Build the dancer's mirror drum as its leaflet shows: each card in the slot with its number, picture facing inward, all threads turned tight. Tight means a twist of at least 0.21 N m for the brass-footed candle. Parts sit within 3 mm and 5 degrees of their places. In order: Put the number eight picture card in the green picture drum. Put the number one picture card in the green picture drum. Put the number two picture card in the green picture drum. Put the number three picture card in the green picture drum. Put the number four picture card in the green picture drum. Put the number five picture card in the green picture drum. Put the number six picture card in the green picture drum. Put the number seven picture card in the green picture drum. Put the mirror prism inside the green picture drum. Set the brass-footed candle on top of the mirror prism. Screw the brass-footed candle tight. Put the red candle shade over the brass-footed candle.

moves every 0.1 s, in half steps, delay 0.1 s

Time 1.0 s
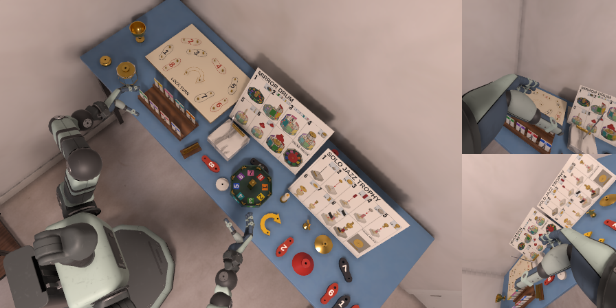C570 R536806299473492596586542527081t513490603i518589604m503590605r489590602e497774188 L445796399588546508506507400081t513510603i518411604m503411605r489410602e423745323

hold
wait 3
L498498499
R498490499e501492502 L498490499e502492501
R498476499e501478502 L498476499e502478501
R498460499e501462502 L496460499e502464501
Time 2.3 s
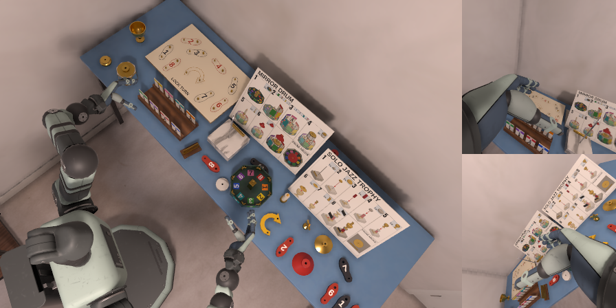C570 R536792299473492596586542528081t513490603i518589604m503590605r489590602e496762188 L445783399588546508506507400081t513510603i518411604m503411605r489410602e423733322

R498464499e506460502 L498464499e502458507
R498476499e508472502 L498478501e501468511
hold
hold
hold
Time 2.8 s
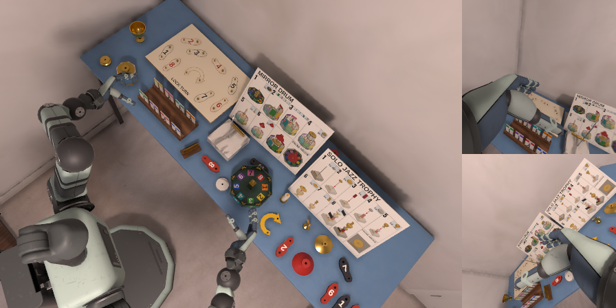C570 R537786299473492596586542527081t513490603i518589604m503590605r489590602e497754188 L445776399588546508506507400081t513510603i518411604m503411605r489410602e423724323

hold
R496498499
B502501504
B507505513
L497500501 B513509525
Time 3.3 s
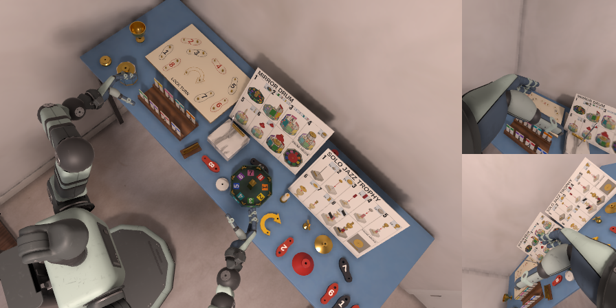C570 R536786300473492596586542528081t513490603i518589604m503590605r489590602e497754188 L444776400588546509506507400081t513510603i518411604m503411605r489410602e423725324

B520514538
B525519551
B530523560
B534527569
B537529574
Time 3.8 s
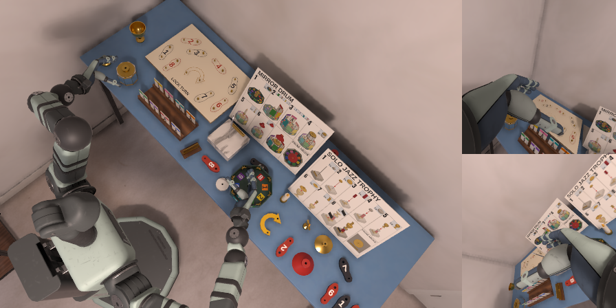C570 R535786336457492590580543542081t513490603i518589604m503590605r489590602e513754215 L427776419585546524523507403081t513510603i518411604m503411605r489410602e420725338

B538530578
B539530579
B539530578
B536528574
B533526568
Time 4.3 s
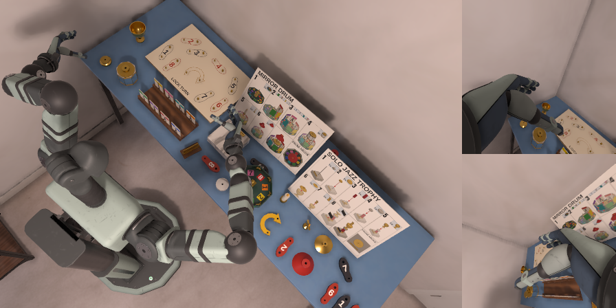C570 R518786393433492574565543563081t513490603i518589604m503590605r489590602e531754270 L392776442576546547549507413081t513510603i518411604m503411605r489410602e407724362

B530523561
B526519551
B520515539
B513510526
B507505513
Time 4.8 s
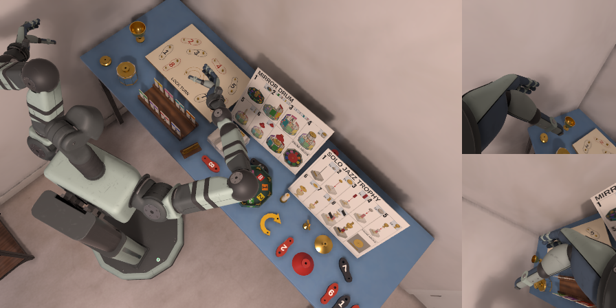C570 R498786428421492560552543574081t513490603i518589604m503590605r489590602e534754312 L364776453566546560565507424081t513510603i518411604m503411605r489410602e393724377

hold
hold
hold
hold
hold
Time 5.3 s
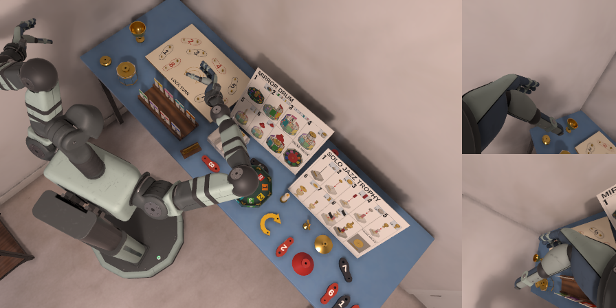C570 R497786429420492559551542575081t513490603i518589604m503590605r489590602e533754317 L362775452565546561566507425081t513510603i518411604m503411605r489410602e392724379

hold
hold
hold
hold
hold
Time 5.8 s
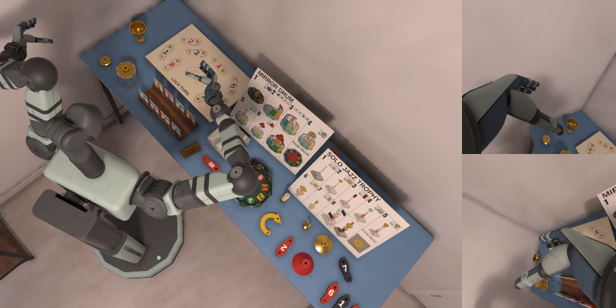C570 R496786429420492559551542575081t513490603i518589604m503590605r489590602e533754318 L362776452565546561566507425081t513510603i518411604m503411605r489410602e392725379

hold
Rr500497501
Ri501500500m501500500r500480499
Ri502500500r501451484
Rm502500500r502449462
Rr502467457
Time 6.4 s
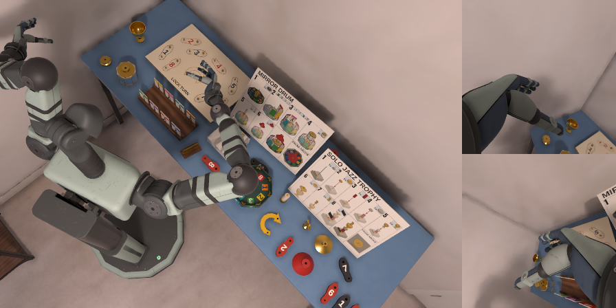C570 R496786430420492559551542575081t513490603i519589604m504590605r489566601e533754318 L362776452565546561566507425081t513510603i518411604m503411605r489410602e392725379

hold
Rr500499487
Rr500501495
R495508496499500496500t500502501i500495501m500498500
R483540493496500483500t500506501i500491501m500494500
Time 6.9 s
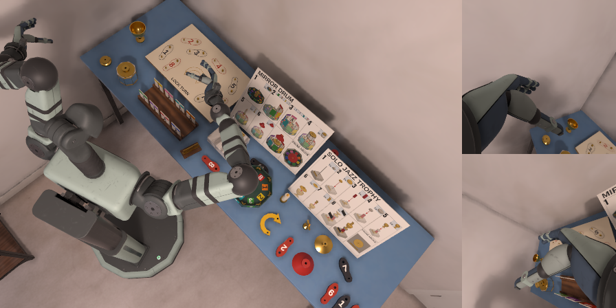C570 R496786430420492559551542575081t513489603i520589604m505590605r491533557e533754318 L362776452565546561566507425081t513510603i518411604m503411605r489410602e392725379

R472568488490498472500t500509501i500489501m500491500
R466582487489498466500t500510501i500490500m500489500
R465582488487498465500t500510500i500490500m500489500
R466582487487498465500t500511500i500489500m500489500
R466582487489498466500t500511500i500489500m500489500
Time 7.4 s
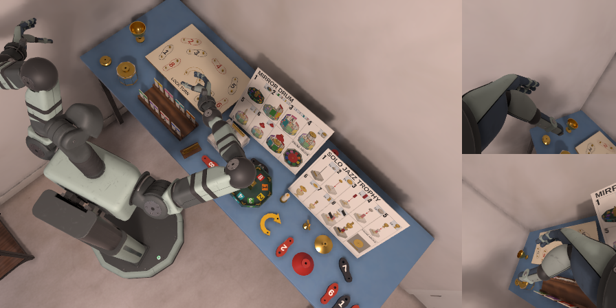C570 R490803427420515558559535572062t513501605i520574605m505577605r491534556e531752323 L362776452565546561566507425081t513510603i518411604m503411605r489410602e392725379

R465584485489498466500t500511500i500489500m500489500
R466582487489498466500t500511500i500495500m500489500
R465582488489498466500t500510500i500495500m500495500
R464584486487498465500t500503500i500496500m500495500
R465584488487498465500t500503500m500496500
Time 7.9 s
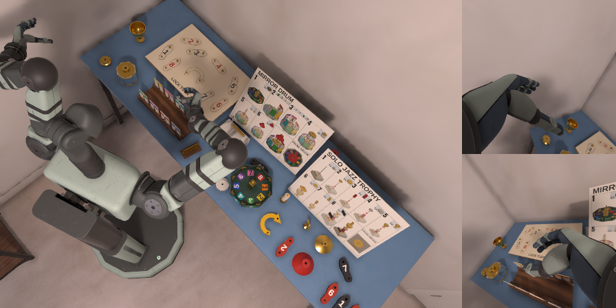C570 R482826424428545553567523571032t513517605i520561606m505561605r491534556e524750338 L362776452565546561566507425081t513510603i518411604m503411605r489410602e392725379

R466584487489500466500t500505499i500497499m500496499
R466584487489500466500t500500499i500499500m500499500
R464584486489498466500t500501500i500501500
R465586488489498466500i500501500
R466590490490498468500
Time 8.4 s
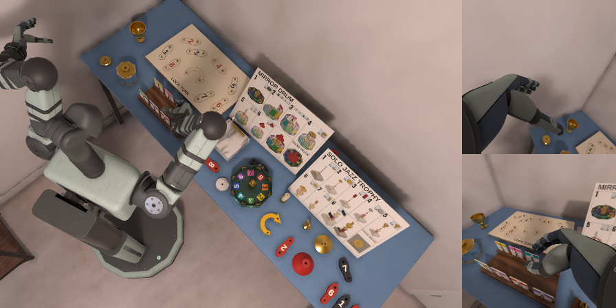C570 R474849421446570546571509570025t513520604i520557605m505558605r491534556e508752360 L362776453565546561566507425081t513510603i518411604m503411605r489410602e392725379

R469592497493500476500
R474584501494500485500m500499500
R486548500497500492500
hold
hold
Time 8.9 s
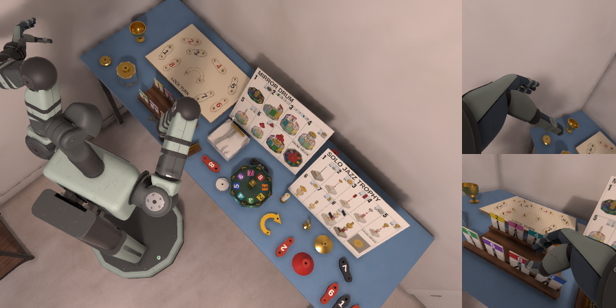C570 R466870421459582540571500571024t513521605i520558605m505558605r491534556e490767377 L362776453565546561566507425081t513510603i518411604m503411605r489410602e392725379

R502498496
hold
hold
hold
R502498496
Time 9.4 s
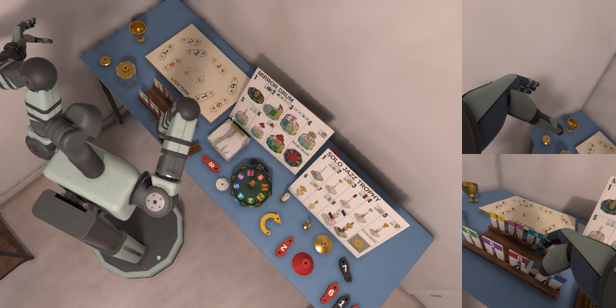C570 R467870420460582541571500571024t513521605i520558605m505557605r491534556e490767377 L362776453565546561566507425081t513510603i518411604m503411605r489410602e392724379

R502498496
hold
hold
R483514514500502500500t500501500m500499500
R468530527t500505500i500497500m500496500
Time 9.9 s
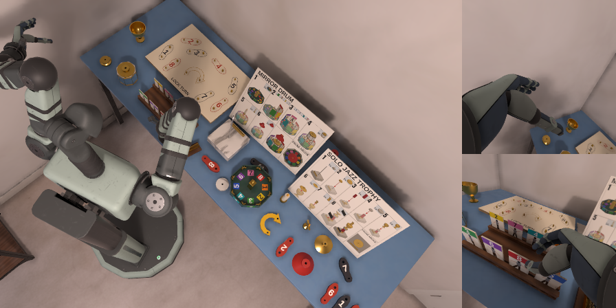C570 R467871420460582541571500570024t513521605i520558605m505557605r491534556e490767377 L362776453565546561566507425081t513510603i518411604m503411605r489410602e392724379

R468536525t500505500i500496500m500495500
R482530513t500505500m500495500
R494520502t500505500i500496500m500495500
R500510497t500504500i500496500m500495500
Rt500505500i500496500m500495500
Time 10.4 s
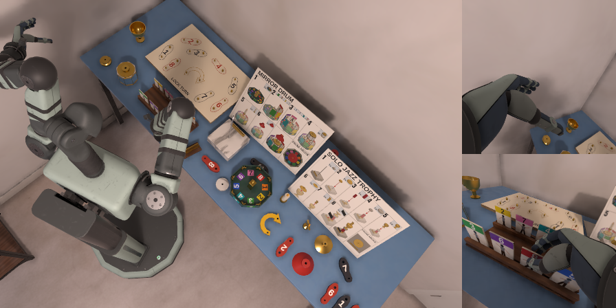C570 R461878425460582541571500570012t513527605i520553605m505551605r491534556e485775381 L362776453565546561566507425081t513510603i518411604m503411605r489410602e392725379

Rt500505500i500496500m500495500
Rt500505500i500496500m500495500
Rt500505500i500496500m500495500
Rt499500500i500495500m500499500
R500498497i500495500m500500499
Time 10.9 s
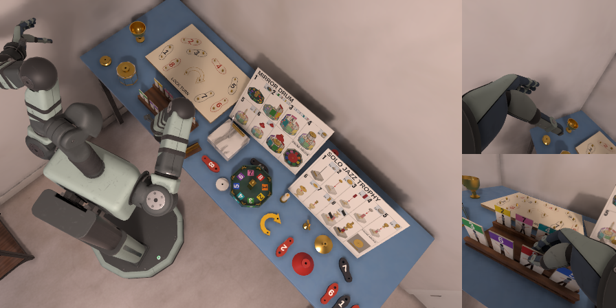C570 R461878425460582541571500570001t513532605i520547605m505545606r491534556e485776381 L362776453565546561566507425081t513510603i518411604m503411605r489410602e392724379

R500492497t500503499i500497500m500497499
R500478497t501510497i500499499m500495498r500500499
R500440497t502516495i499497498m499493497r500500497
R500406497t502518493i498495497m499492496
R508386497
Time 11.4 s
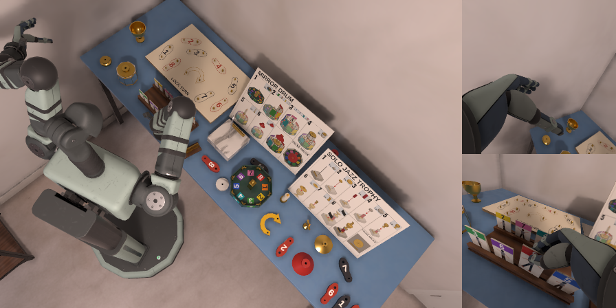C570 R461870425460582541571500570000t513534605i520546605m505544606r491534554e486771380 L362776453565546561566507425081t513510603i518411604m503411605r489410602e392725379

R518388497t501515494i499493497m499491495r500500498
R546404499r500500498
R574422502r500500498
R593434503501500502500
R598438504i498493497r500500498
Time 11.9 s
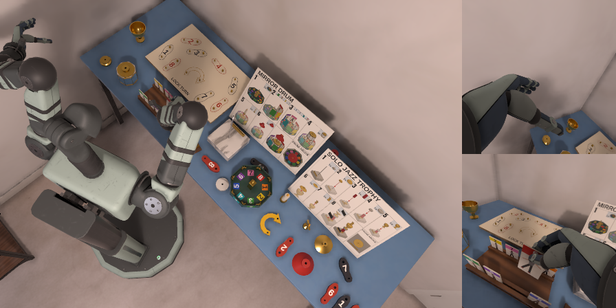C570 R473845426460582541572500570000t513534605i520546605m505544606r491534551e496749364 L362776453565546561566507425081t513510603i518411604m503411605r489410602e392725379

R598440504
R598438504
R597438503503500500500r500501498
R598440504
R602442502
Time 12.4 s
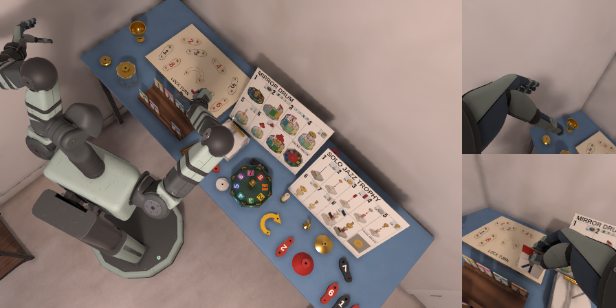C570 R499830427460581542572500570000t513534605i520546605m505544606r491535548e515743343 L362776452565546561566507425081t513510603i518411604m503411605r489410602e392724379

R599446499
R604452491501500502500r500501499
R605460482
R607470471e537524445
R606478462503500500500e535528446
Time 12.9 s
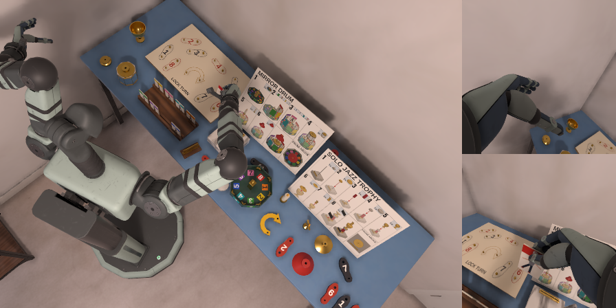C570 R526818425459581542572500570000t513534605i520546605m505544606r491536547e524744326 L362776453565546561566507425081t513510603i518411604m503411605r489410602e392725379

R605490455e532530451
R602496453
R601500449501500502500
R597502447
R594510439501502502500
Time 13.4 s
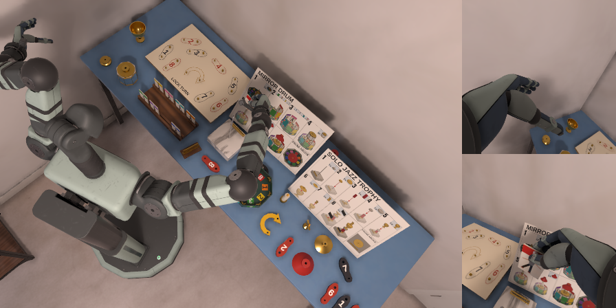C570 R554816413458580543572500570000t513534605i520546605m505544606r491536547e532752313 L362776452565546561566507425081t513510603i518411604m503411605r489410602e392725379

R585518430
R574528421503500500500
R561538416
R547548411
R535554407501500502500
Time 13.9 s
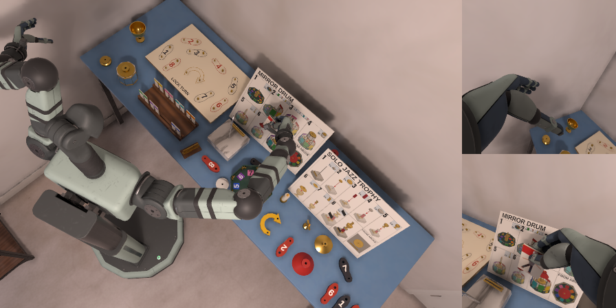C570 R574823394457579545572500570000t513534605i520546605m505544606r491536547e537761301 L362776452565546561566507425081t513510603i518411604m503411605r489410602e392725379

R528558407e502528454
R522560409e499512474
R515564414500500500500e500506490
R508568421e504510499
R495570440t500514495m500491495e509516509
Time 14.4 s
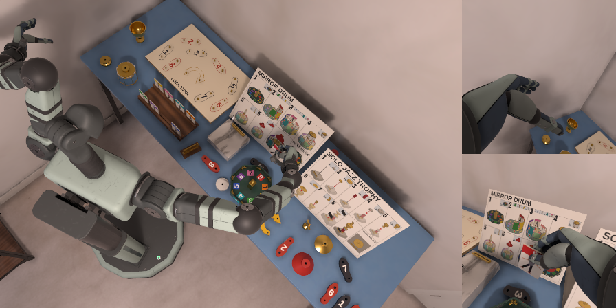C570 R581840370457578545572500569000t513534605i520546605m505544606r491536547e537767291 L362776452565546561566507425081t513510603i518411604m503411605r489410602e392725379

R485572457e510520515
R477570470e513524518
R474564474501502502500e513524518
R481540484e510520510
R491512494
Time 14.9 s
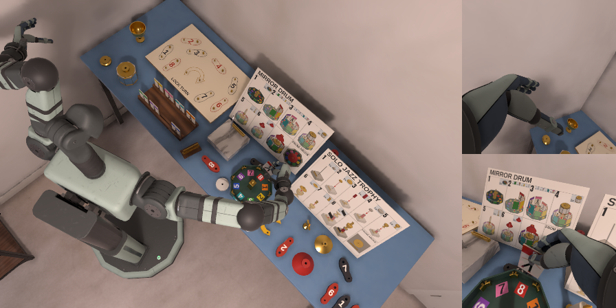C570 R577858361456578546572500569000t513534605i520545605m506544605r491536547e540772295 L362776452565546561566507425081t513510603i518411604m503411605r489410602e392725379

hold
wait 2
R497498500
R494496499
hold
hold
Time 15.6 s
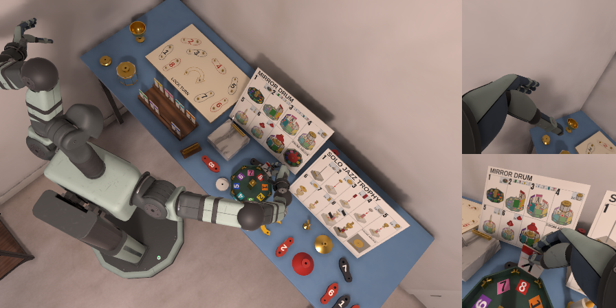C570 R576858361456577546572500569000t513534605i520545605m506544605r491536547e540772295 L362776452565546561566507425081t513510603i518411604m503411605r489410602e392725379

R497498500
hold
R496498498502498499500
R493498493510496498500e503514493
R490500485522494497500t501515494e505532487
R490510485518494497500
R495518493509498499500
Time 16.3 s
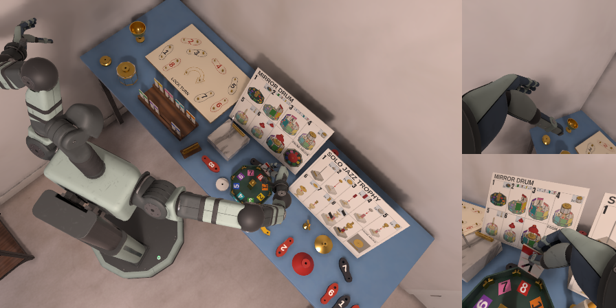C570 R575858360456574550571494571000t513534605i520545605m506544605r491536547e541775294 L362776452565546561566507425081t513510603i518411604m503411605r489410602e392725379

R501518502
R503514505
R505510507
R505508504
R504508499499500498500
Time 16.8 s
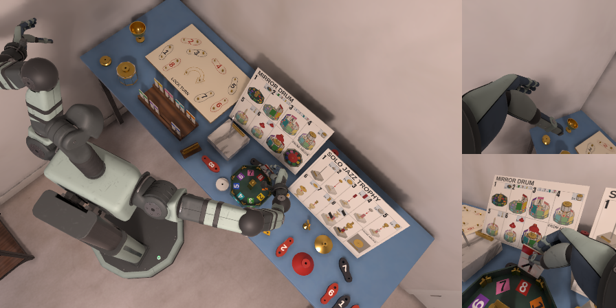C570 R576863360456573553570491571000t513534605i520545605m506544605r491536547e542782292 L362776452565546561566507425081t513510603i518411604m503411605r489410602e392725379

R502506496
R497504500494500495500
R494506502490500490500
R487510506485500486500
R482514510484500484500
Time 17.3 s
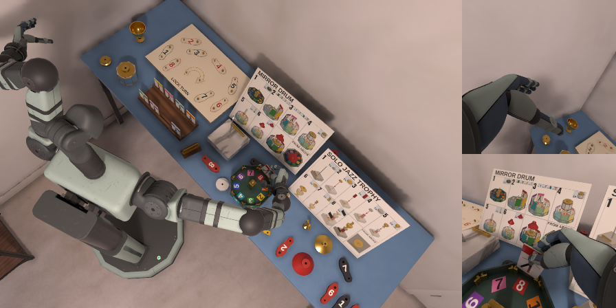C570 R577865360459576550569491571000t513534605i520545605m506544605r491536547e542781293 L362776452565546561566507425081t513510603i518411604m503411605r489410602e392725379

R484516509485500486500
R487514506491500491500
R490508507497492495500
R488500511499482498500e502512496
R483498514500472500500
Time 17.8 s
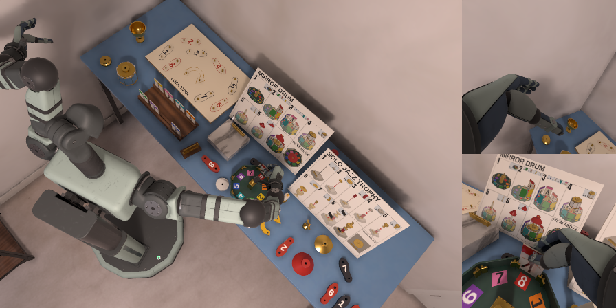C570 R574869362466584541567492574000t513534605i520545605m506544605r491536547e542778298 L362776452565546561566507425081t513510603i518411604m503411605r489410602e392725379

R478496518500464500500
R475498517500462500500
R474498516500460500500t502515495i498494498m498490495
R473498514500460500500
R472498512500462500500
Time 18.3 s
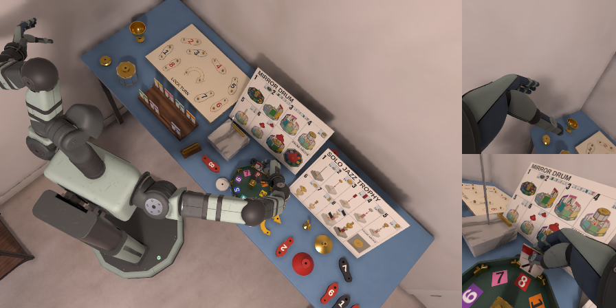C570 R569869366455584528541492591000t513534605i520545605m506544605r491536547e543782301 L362776452565546561566507425081t513510603i518411604m503411605r489410602e392725379

R471498511500462500500
R471498508500462500500
R470498506500462500500
R469498505500464500500
R478498501500476500500
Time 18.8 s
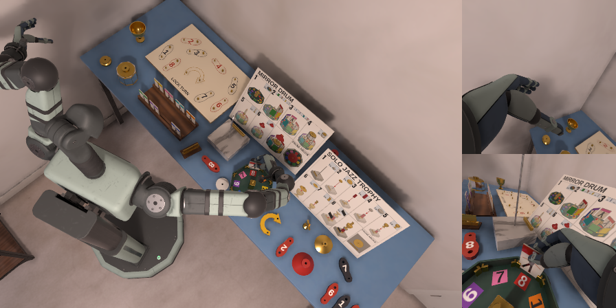C570 R562869368447584511508492599000t514534605i519545605m506543606r491536547e545786308 L362776452565546561566507425081t513510603i518411604m503411605r489410602e392725379

R490498500
hold
hold
Rt500512495i500496498m498492495
Rt500505498i500498499m499497498
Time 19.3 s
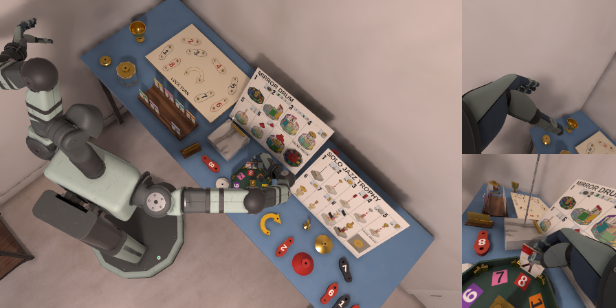C570 R559869369446584505497492600000t514534605i519545605m506543606r491536547e545787310 L362776452565546561566507425081t513510603i518411604m503411605r489410602e392725379

Rt500499500i500501500m501500500
Rm501501500
Rt500499500i499501500
Ri500501500m500501500
Rt500498500i500503500m500503500
Rt500494499i500506500m500508499r500499502
Rt500492499i500509500m499510499r500498505
Rt499491499i500511500m499510499r500498506
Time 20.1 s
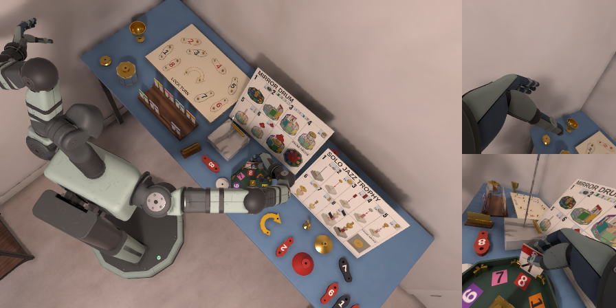C570 R559869369446584505497492600006t513530605i519549605m506548605r491536547e545787310 L362776452565546561566507425081t513510603i518411604m503411605r489410602e392725379

Ri501507500m499506500r500499505
Ri501503500r500500504
R497496500i501499500
R497478500
R494456499i500499500
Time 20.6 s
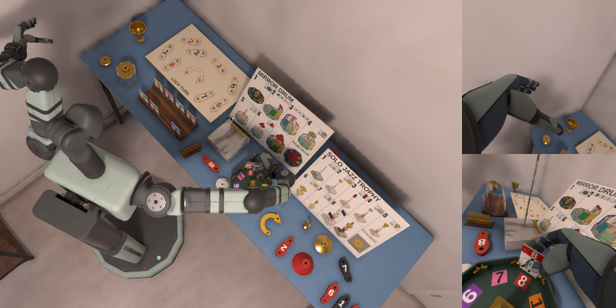C570 R559869369446584505497492600024t513521604i520559605m505557605r491534555e545787310 L362776452565546561566507425081t513510603i518411604m503411605r489410602e392725379

R487428502
R475408506500504500500
R453406513500510500500
R432416518498514501500
R420426522498518501500
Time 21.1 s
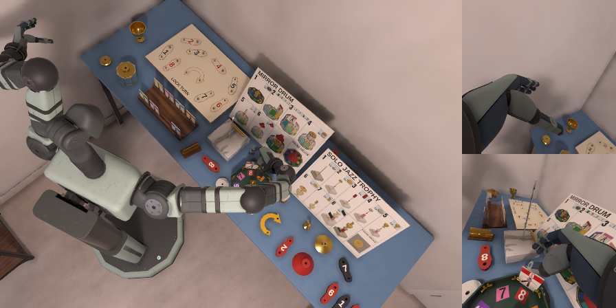C570 R554851370447584507501492600024t512521604i520558605m505557605r491534555e541769308 L362776452565546561566507425081t513510603i518411604m503411605r489410602e392725379

R415430525498520501500
R415438528498522504500e445414516
R411444533498522504500e438418541
R411454543498524504500e435426558
R409466552498526504500e436440562
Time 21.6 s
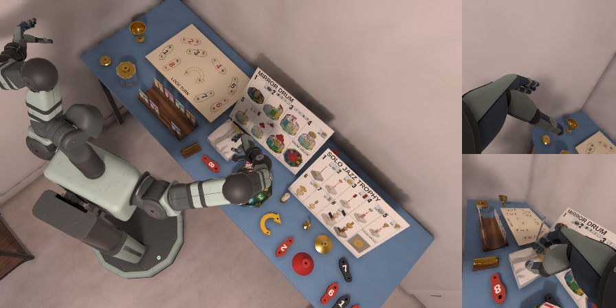C570 R533834378448584516520494598024t512521604i520558605m505557605r491534555e527745311 L362776452565546561566507425081t513510603i518411604m503411605r489410602e392725379

R410482560500528503500e444456559
R414496565498530501500
R422514567497530502500
R429532569498530504500
R442550570500528503500
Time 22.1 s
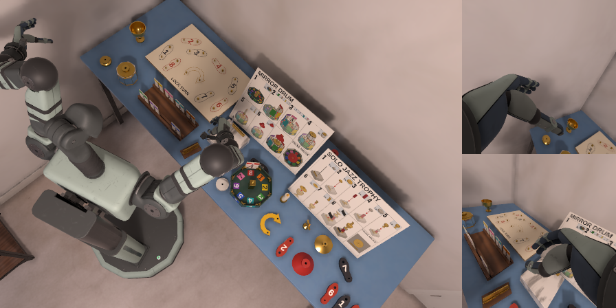C570 R511831394451583527544497590024t512521604i520558605m505557605r491534555e512734328 L362776452565546561566507425081t513510603i518411604m503411605r489410602e392725379

R455564568498526501500
R464574564498522501500
R471582560501520502500
R476586556501518502500
R476588553500518500500
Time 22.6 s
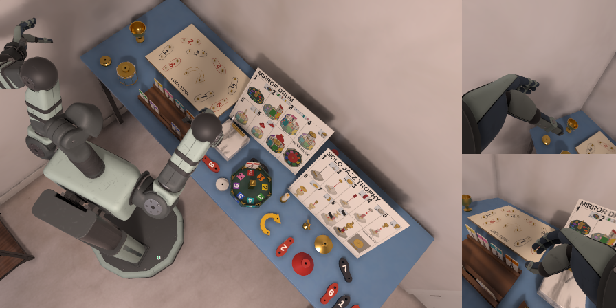C570 R500849413457582536563499578024t512521604i520558605m505557605r491534555e506745355 L362776453565546561566507425081t513510603i518411604m503411605r489410602e392725379

R476590546500514500500
R478590538500510500500
R488562521500506500500
R496524505
hold
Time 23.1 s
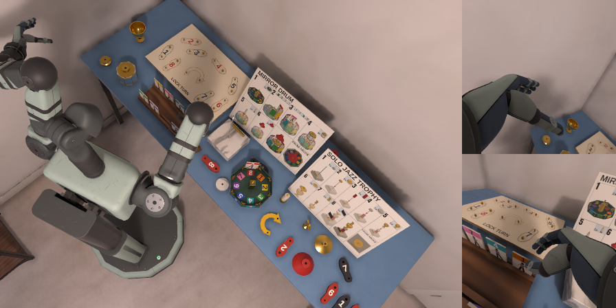C570 R494871424460582540571500571024t512521604i520558605m505557605r491534555e500764372 L362776453565546561566507425081t513510603i518411604m503411605r489410602e392724379

R499496496500500500500
R499498498i500499500m500499500
R490510507t500504500i500496500m500496500
R480522514
R480528514500502500500i500496500m500496500
